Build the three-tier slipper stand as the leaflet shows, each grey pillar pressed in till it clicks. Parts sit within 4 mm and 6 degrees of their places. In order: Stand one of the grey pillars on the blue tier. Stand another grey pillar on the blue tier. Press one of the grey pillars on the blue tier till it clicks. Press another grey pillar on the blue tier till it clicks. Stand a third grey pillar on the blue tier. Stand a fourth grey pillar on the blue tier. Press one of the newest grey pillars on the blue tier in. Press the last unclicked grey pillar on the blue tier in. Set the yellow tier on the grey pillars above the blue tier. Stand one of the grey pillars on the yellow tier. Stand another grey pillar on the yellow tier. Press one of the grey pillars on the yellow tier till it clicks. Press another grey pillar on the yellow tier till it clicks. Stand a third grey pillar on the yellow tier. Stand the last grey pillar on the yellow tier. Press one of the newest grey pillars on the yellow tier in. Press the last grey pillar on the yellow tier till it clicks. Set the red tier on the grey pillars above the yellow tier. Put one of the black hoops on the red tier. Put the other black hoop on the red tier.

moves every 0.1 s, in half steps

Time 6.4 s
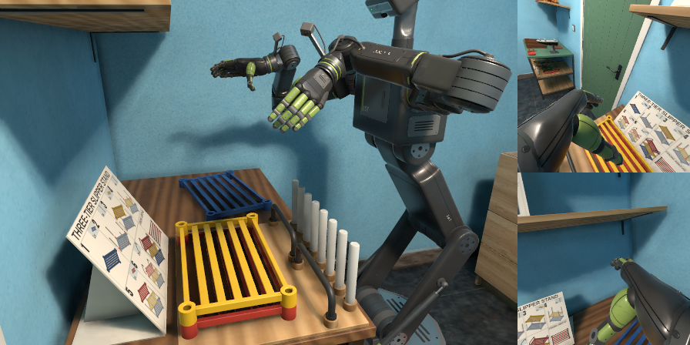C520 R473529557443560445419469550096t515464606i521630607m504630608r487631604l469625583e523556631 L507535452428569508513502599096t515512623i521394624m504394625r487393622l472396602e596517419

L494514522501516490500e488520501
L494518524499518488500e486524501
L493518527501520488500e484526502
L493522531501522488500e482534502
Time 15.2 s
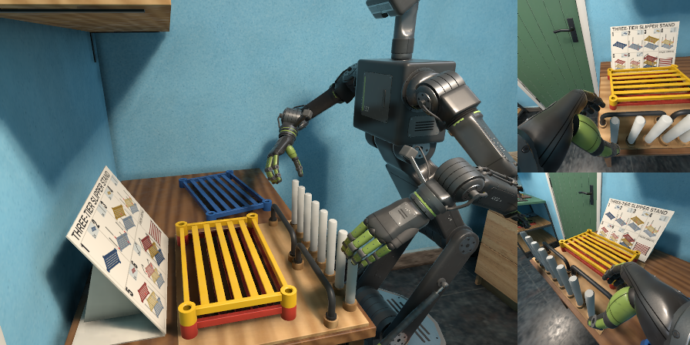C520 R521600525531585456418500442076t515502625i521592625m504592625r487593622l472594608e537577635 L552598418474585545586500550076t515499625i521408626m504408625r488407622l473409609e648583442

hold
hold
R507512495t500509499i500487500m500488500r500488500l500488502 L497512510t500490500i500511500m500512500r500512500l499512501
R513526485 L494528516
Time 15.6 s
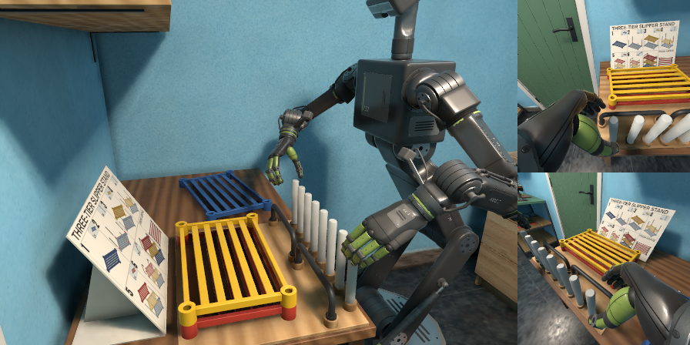C520 R522602524531585456418500442063t515507625i521585625m504585625r487586622l472586609e537577635 L551600419474585545587500550064t515494625i521414626m504415625r488414622l473417610e648584443

R518534482t500510500i500488500m500488500r500489500l500488500 L492536519t500491500i500511500m500512500r500512500l499510500
R518534482t500511500i500488500m500488500r500488500l500490500 L490536519t500492500i500512500m500512500r500512500l500508499
R515530485t500511500i500488500m500488500r500488500l500489500 L490530517t500492500i500512500m500512500r500512500l500510499
R511520489t500510500i500488500m500488500r500488500l500488500 L495522514t500491500i500513500m500512500r500512500l500511500
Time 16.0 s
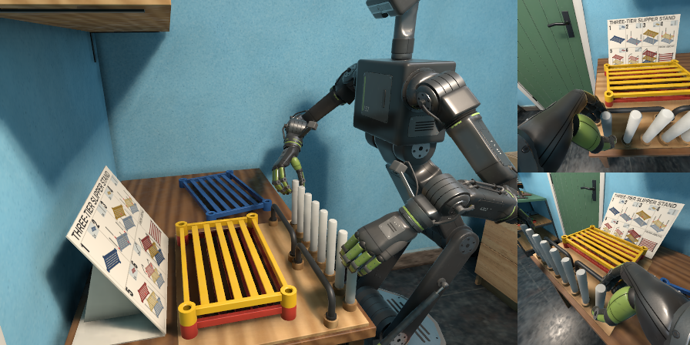C520 R525609520531585456418500442035t515520624i521569625m504570625r487571622l472572609e539583631 L549607423474585545586500550039t515483625i521429626m504430626r488430622l472430609e647587446

R507510495t500510500i500488500m500488500r500487500l500488500 Lt500489500i500513500m500512500r500512500l500510500
R504502500t500510500i500495500m500495500r500494500l500495500 L500502504t500488500i500507500m500506500r500505500l500505500
Rt500510500i500496500m500495500r500495500l500496500 Lt500487499i500505499m500505499r500505500l500503500
Rt501510497i500493498m500496498 Lt501488497i500508498m500505499
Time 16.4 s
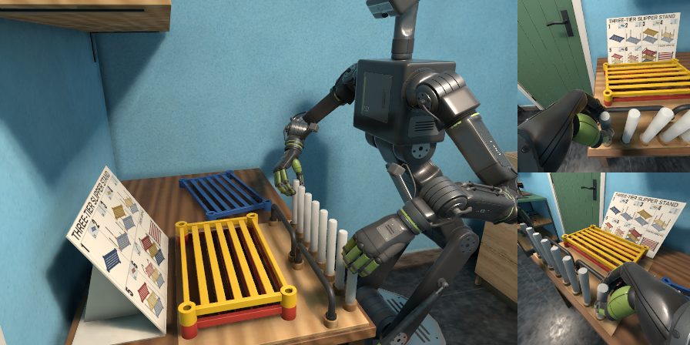C520 R526610520531585456418500442017t515530625i521561626m504562626r487561622l472563609e540584630 L548608423474585545586500550017t515471625i521439625m504438626r488439622l472437609e647588447

Rt502523490i499485494m500490496r500493500l500494500 Lt502475490i499517494m500510496r500509500l500508500
Rt504536482i499478491m501487494 Lt504463482i499523490m501514494
Rt504534484i499481492 Lt504467485i499520492m501512495
Rt503531486i497483493m501486494r500497499l501497500 Lt504469486m501513494r500502499l501502500
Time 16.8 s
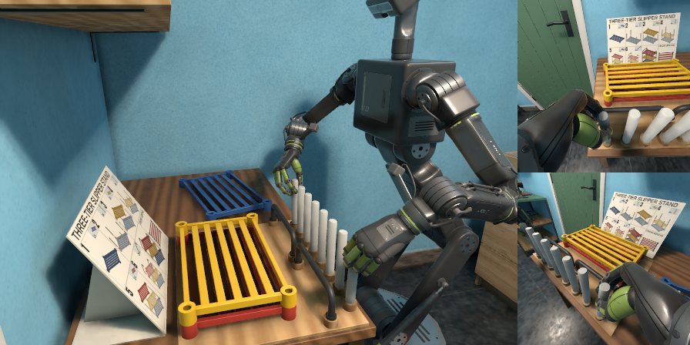C520 R526610520530585456418500443011t515533623i524556624m504563625r487555622l472557609e540584630 L548608423473585545586500550013t515468624i521441625m504439626r488447622l472445609e647588447

Rt503526490i495487495 Lt504472488i501519493m501513495
Rt503518494i498490497m501487496 Lt502480492i497512495m500511496r500501500l500501500
Rt503516495i499491497m501491497 Lt502489496i497508497m500508497
Rt503513496i499493497 Lt502493498i499506498m500507498
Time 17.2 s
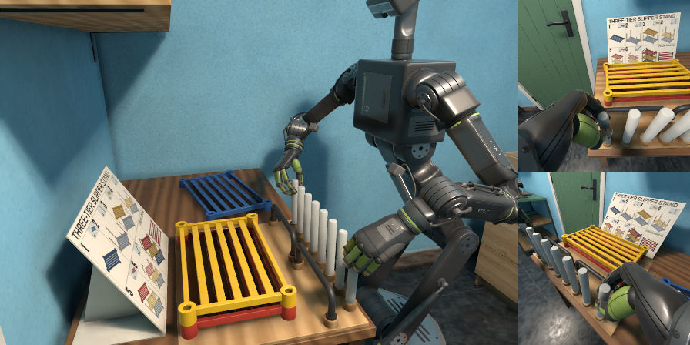C520 R526610520530585456418500442013t515532624i521556625m504562626r487554621l473555610e540584630 L548608423473585545586500550014t514469624i522443625m503439626r487448622l472446609e647588447

Rt502510497i499496498m501493498 Lt502494499i499504499
Rt502508498i500497499 Lm501507498
R502494502t502507498m501492497 L502494502
R502474502t501508498 L502472502m501505498
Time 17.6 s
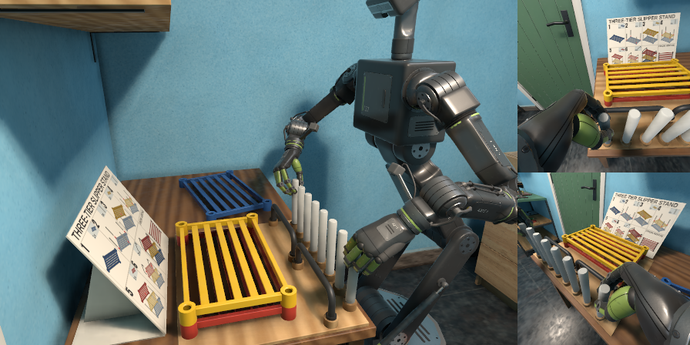C520 R526609520531585456418500442014t516531624i522557625m504561626r487554621l473555610e540584630 L548608423474585545586500550015t515471624i521443625m504440626r488448622l472446609e647588446

R499452506t501509497 L502448502i499503499
R492444525500510500500t501511497i499496499 L502430502
R481448550500520500500t501512496i499495498e497472536 L498422502
R473466574500528498500t501513496i499494498m500492497 L488416501i500503499
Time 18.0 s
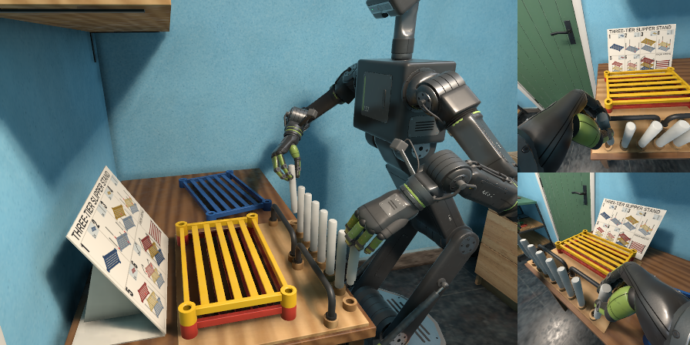C520 R523598527526585453413500451013t516531624i521557625m504561625r487554621l473555610e538579634 L548593423473585545586500550015t516471624i521443625m504440625r488448622l472446609e646584441

R466482585500534498500 L474418498
R459490589502536500500t501514496i499493498m501491497 L445438491
R455490588502536500500t500513496i499494497 L415458490500502500500
R450494586502538498500t500512497m501492497 L405474509500504500500
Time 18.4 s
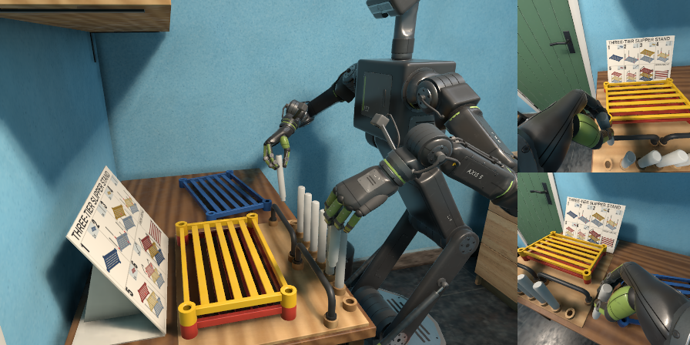C520 R513596545513585449403501476013t516531624i521557625m504561626r487554621l473555610e544574648 L534581421474585546587500549015t516471624i521443625m504440626r488448622l472446609e636574430

R442496585502538500500t500511497i500495498 L410484538500504500500t500490497i500504498m500506498
R436496582502536500500e520466542 L423492565498506500500t500489497i500505498
R432496582500536500500 L436496584498508502500t500488497i499506498
R428496577500534500500 L443498593498510502500t500486496i499507498m501507497
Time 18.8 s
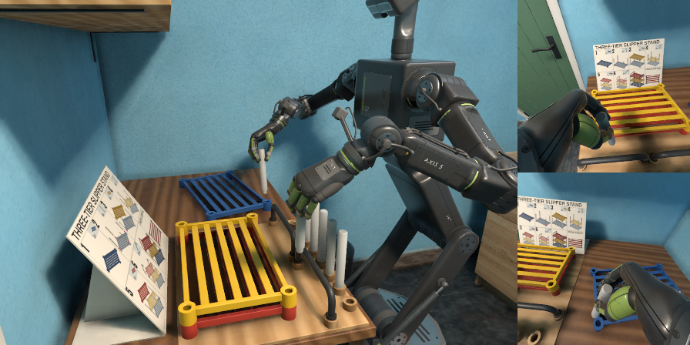C520 R497596562499585448400501504013t516531624i521557625m504561626r487554621l473555610e549567657 L518580435478586546590500544014t516470624i521443625m504440626r488448622l472446609e623569424

R426498575502534500500t500511497 L444500597498510502500t501485496m501508497
R425498573502534500500t499510497 L443500593498510500500t501486496
R425498573502536500500i499496498 L443500593498510500500t500489497i499506498m500507497
R427496573502536500500 L445500591498508502500t500492498i499504498m500506497
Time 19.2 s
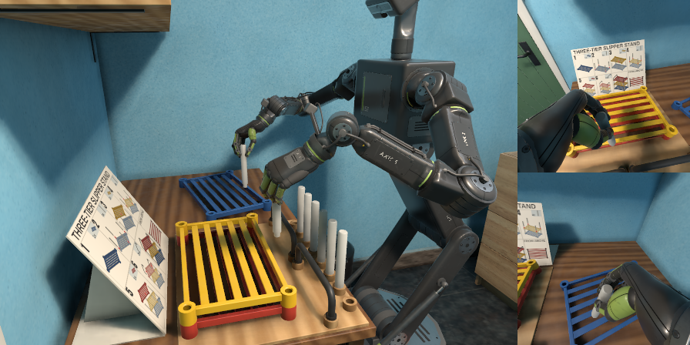C520 R479596578486586451404502530013t516531624i521557624m504561626r487554621l473555610e550565659 L505581455481587546593500537014t516470624i521443625m503440626r488448622l472446609e606573428

R427496573502536500500i499496499 L445500593498510502500t499494498
R427496571502534500500t500515495i499494498m500491495e487496493 L445498591500510500500i500503499
R425496571502534500500e481498488 L445498591500510500500t500491498i500504499
R423498569502534500500t500516495i500493498m501490496e478504482 L445500591498510500500t500487497i500505499m501506498
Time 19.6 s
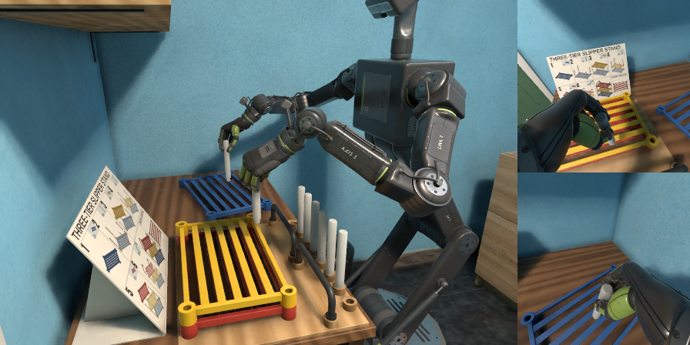C520 R462595594475587457415502553012t516532623i521557625m503561625r487554621l473555610e548564658 L492581475485587547595500530014t515471624i521443625m503441625r488448622l472446609e588577436

R421498565502534500500t501519494i500491497m501489496e472508473 L445500589498508500500t500485496i500506498m501507497
R418494562502532502500t501521493i499490496m501489495 L445498589498508502500i500507498
R418496558502532502500t500519494 L447500589498510502500
R414496554502530500500t500516495i499492497 L447500589498510500500m501508496
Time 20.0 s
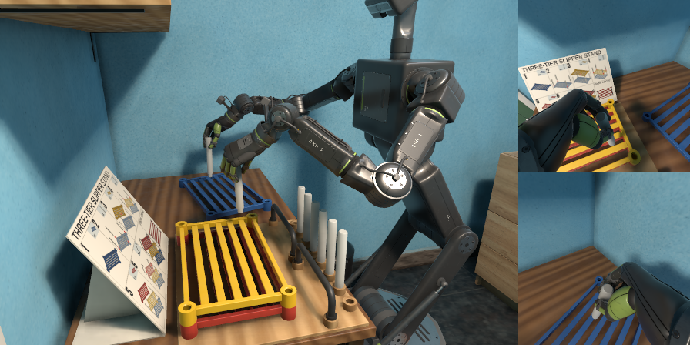C520 R443596608466587465430501572012t516532624i521556625m503561625r487554621l473555610e541565651 L479581495489588546597500523013t515470624i522444625m504440626r488448622l472446609e572577448

R411494548502528500500t500514496i500494498m501490496 L447500589500508500500
R411494544502528502500t499512496m501491496 L447506587500508500500t500489497i499505498
R416496538502524502500t499511496i500495498 L450514586498506502500t500490497m500507497
R424494533502522502500t499510497 L452522586500504502500i499504498
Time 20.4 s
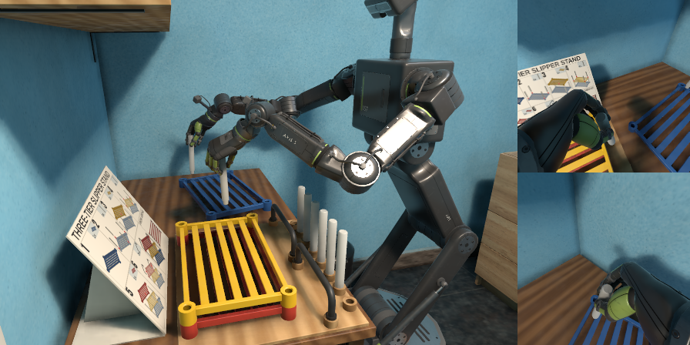C520 R423596618460588473445501584013t516531624i521556625m503561625r487554621l473555610e530564638 L467584514492588546598500518014t515471624i521444625m504440625r488448622l472446609e559574462

R435494528502518502500t499511497 L456530584
R452502519502514500500t499515495i499494498m501490496 L460532577t500488497i499505498
R467512513502510500500t500517495 L465532569t501485496i499507498m501508497
R481520506504506502500t500519494i499492497m501488495r500498500l500499500 L470530557t501483495i500508497m501508496
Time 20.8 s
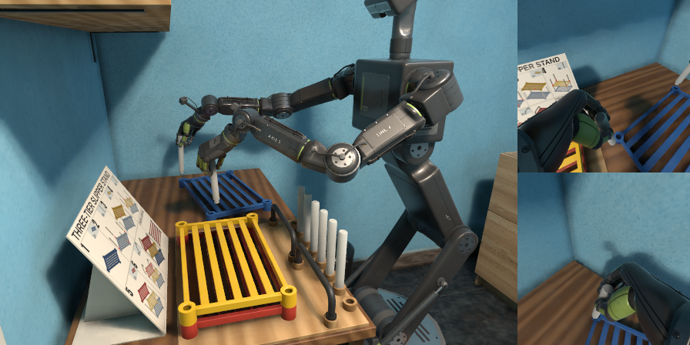C520 R413598622458588477453501589012t515532624i521556625m503561626r487553621l473555610e522559626 L458591531492588546599500517013t515470624i521443625m504440626r488448622l472446609e552573477

R494522501i499491497 L477528546i500508497m501509496
R502512498t499514496i499493498m502488495 L485528533t500485496e487488529
Rt499510498i500496499m502490496 L490528521e489484511
Rt499509498m501491497 L495526510t500486496i499506498m500508496e492486501
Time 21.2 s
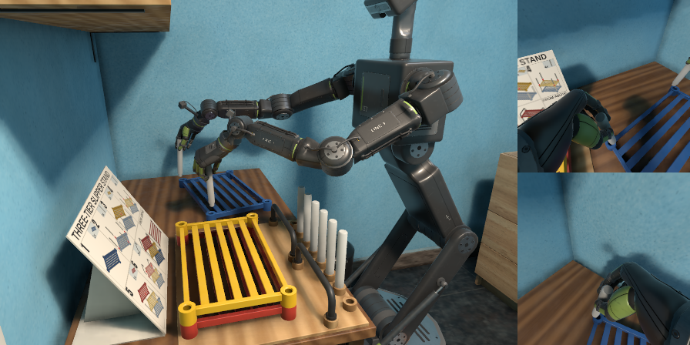C520 R412601622457588478454500589013t515530624i521556625m504560626r487552621l473554609e521559623 L454598538492588546599500517013t515470624i521444625m504440625r488448622l472446609e549570483

Rt499508498i500498499m500492497 L500524504t500489497i499504499m500508497e494490497
Rt499506498i500499500m500493497 L502516498t500493498i499503499m500507497e496494498
Rt499505499i499500500m501494498
Rt499504499 Li500503499m501506498
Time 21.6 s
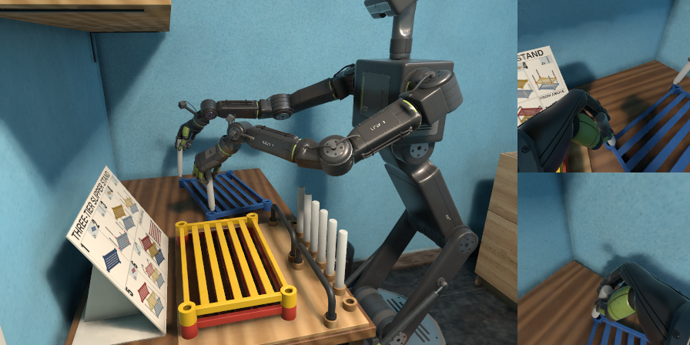C520 R412601622457588478454499589014t515529624i521556625m504560626r487552621l473554609e521559623 L453601538492588547599500517014t515471624i521444625m503441625r488448622l472446609e549569482

Rt499505499
Lt500490498i500504499m501506497
Ri500499500
hold
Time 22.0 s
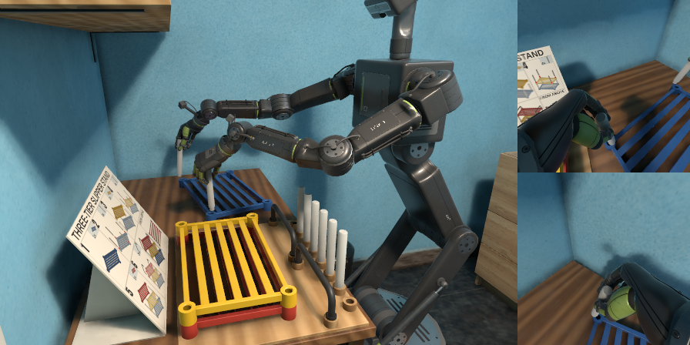C520 R412601622457588478454500589015t515529625i521557626m504560626r487552621l473554609e521559623 L453601538492588547599500517014t515471624i521444625m504440625r488448622l472446609e549569482

hold
Rt500505499m500495498 Lt500492498i499503499
Rt500504499
R506496497i501500500 L504496496
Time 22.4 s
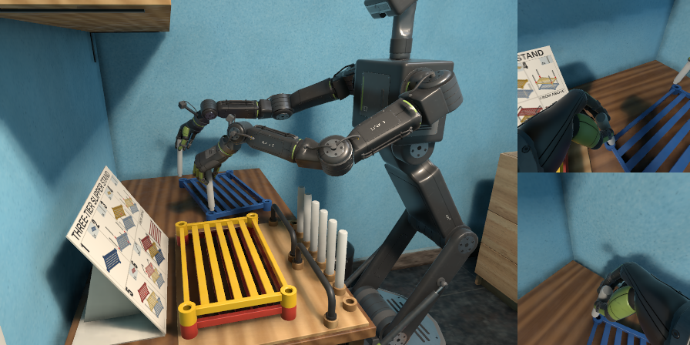C520 R412601622457588478454500589015t515529625i521557626m504560626r487552621l473554609e521559623 L453601538492588547599500517014t515471624i521444625m504440625r488448622l472446609e549569482

R507494495 Li500502499m500506498
L504498496t500492498
hold
hold
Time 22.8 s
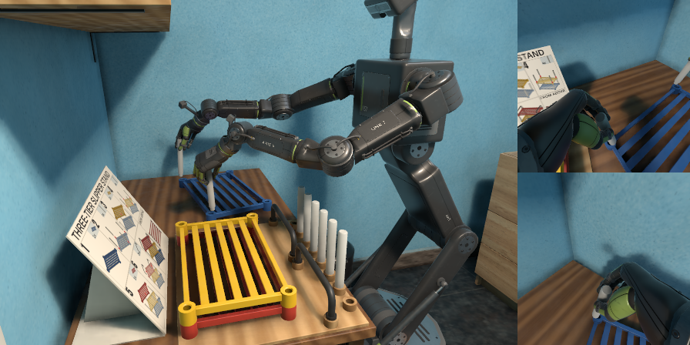C520 R412601622457588478454500589015t515529624i522557626m504560626r487552621l473554609e521560624 L454601538492588547599500517014t515471624i521443625m503440626r488448622l472446609e549569482

Rt499505499 L502496498498500500500
R504500498502500498500 L502496500496500502500
R502502500504500496500 L502496500494500503500
R502502500505502494500 L504496500492500503500
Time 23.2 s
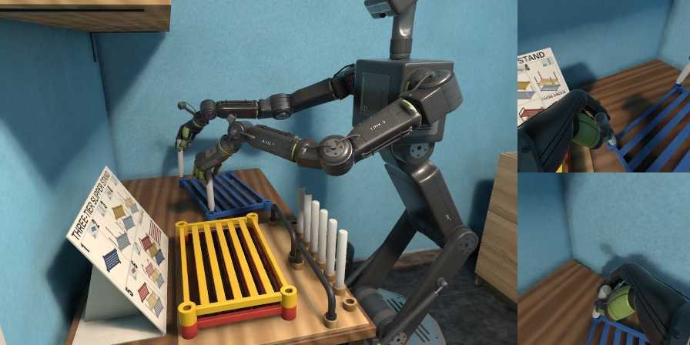C520 R412602622459589480454499589015t515529624i522557626m504560626r487552621l473554609e521559623 L453601538491590543598502517014t515471624i521443625m503440626r488448622l472446609e549569482

R504502500505502494500 L502496500492500503500
R504504498506500497500
R502502498506500497500
hold
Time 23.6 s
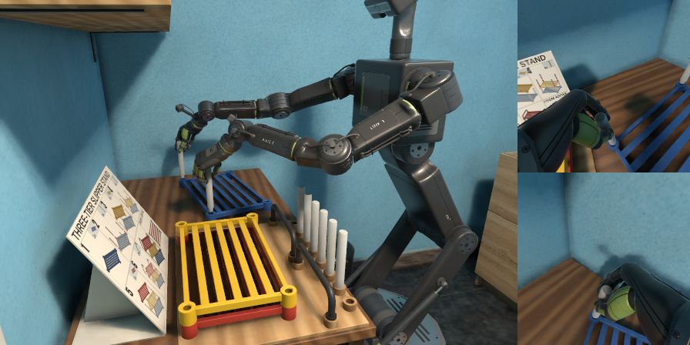C520 R412603622462591484454497589015t515529624i522557626m504560626r487552621l473554609e519558619 L453601538490591541598503517014t515471624i521443625m503440626r488448622l472446609e549569483

hold
hold
R506496501 L504498500498500500500
L504500500496500502500
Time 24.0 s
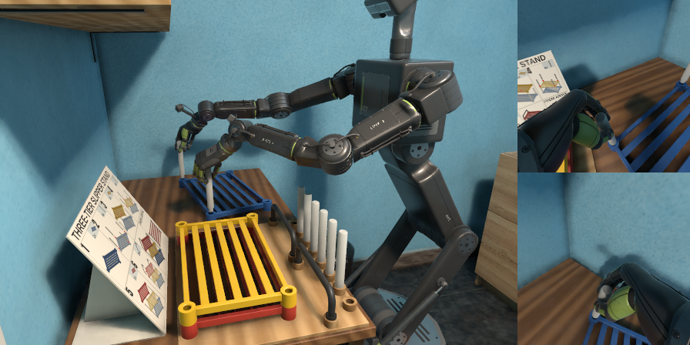C520 R412603622462591484455497589015t515529624i522557626m504560626r487552621l473554609e519557619 L453601538490591540598504517014t515471624i521443625m503440626r488448622l472446609e549569483

L504502500
L504502500498500502500e496492500
L504502498e494488495
L504502496e492490497
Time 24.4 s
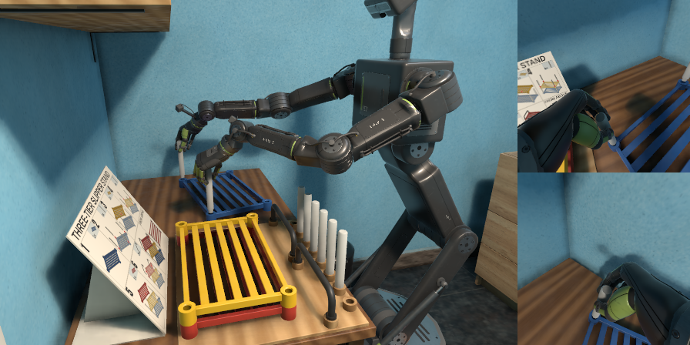C520 R412603622462591484455497589015t515529624i522557626m504560626r487552621l473554609e519557619 L453602538489592538598505517014t515471624i521443625m503440626r488448622l472446609e548568482

L504506498
L502506498
L502508498
L504506498
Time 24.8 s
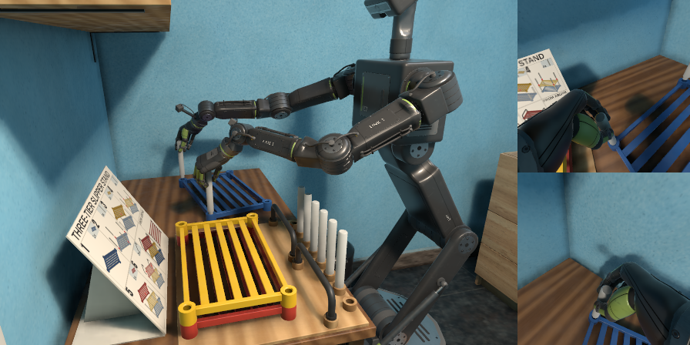C520 R412603622462591484455497589015t515529624i522557626m504560626r487552621l473554609e519558619 L453604538489592538598505517014t515471624i521443625m503440626r488448622l472446609e548568482

hold
hold
L502498498
hold
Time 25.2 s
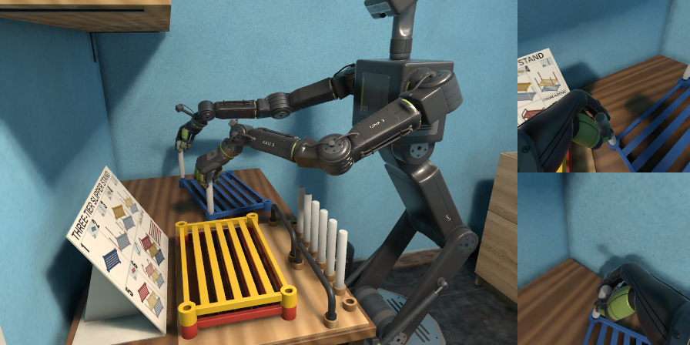C520 R412603622462591484455497589015t515529624i522557626m504560626r487552621l473554609e519558619 L453605538489592538598505517014t515471624i521443625m503440626r488448622l472446609e549568482

hold
hold
R504498498 L504502498t499496499i500502499m501503498
R506500499 L504506498t501500500i500501500m500501500
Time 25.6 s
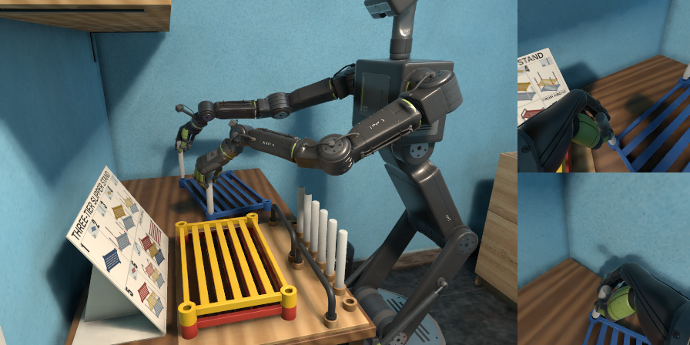C520 R412603622462591484455497589015t515529624i522557626m504560626r487552621l473554609e519558619 L453605538489592538598505517015t515471624i521443625m504440626r488448622l472446609e549568482

R506500497 Lt500502500i500498500m500498500r500498500l500498500
R506502499 L504494498t500504500i500495500m500496500r500495500l500495500
R504502498 L504466498496500498500t500510500i500485500m500489500r500483500l500485500
R504502498 L502438496493500493500t500513500i500481500m500484500r500480500l500478500
